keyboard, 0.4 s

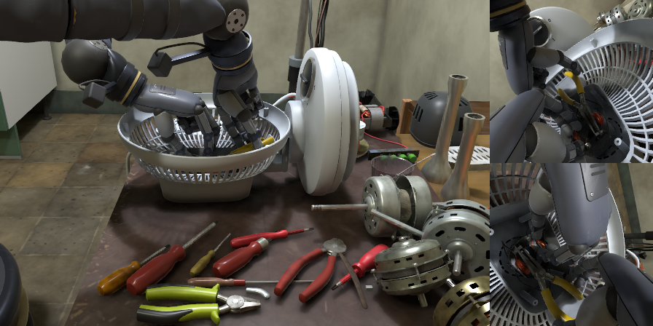R 15 313 692, 45 88 -17, -30 33 90, 53, tips 15 13 125, 23 80 126, 6 80 125, -10 41 60, -21 40 54. L -72 342 704, 31 95 4, -95 31 -8, 12, tips 15 -34 125, 24 -60 125, 7 -60 125, -10 -40 66, -21 -40 59. Camera 396, 1 45 89, 100 -2 0

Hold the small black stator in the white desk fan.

R> x15 L> f7
